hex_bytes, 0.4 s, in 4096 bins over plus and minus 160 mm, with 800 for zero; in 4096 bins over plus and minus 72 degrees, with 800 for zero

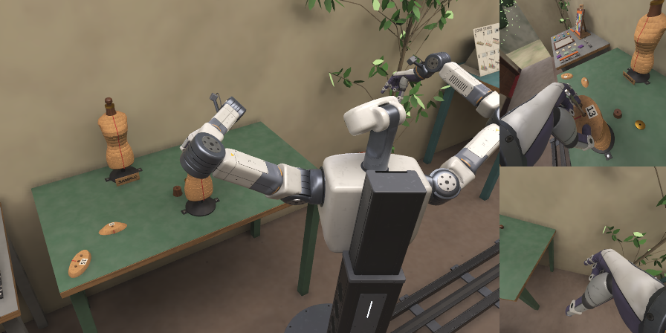R 581 767 1541, -35 93 -12, -34 -1 94, 64, tips 15 -7 125, 15 101 125, 6 44 74, -10 40 66, -21 39 60. L -181 851 1249, -17 95 27, 87 1 50, 30, tips 16 -16 108, 16 -78 109, 6 -45 63, -10 -42 56, -22 -42 51. Base. Camera 1889, 1 59 81, 100 -1 0

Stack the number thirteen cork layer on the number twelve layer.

8008008008008008005428008008008008008008008008008008008008008008007FE8027F3800800800A8B7FE8538267FB7B9830800800800800800800800800800800800800
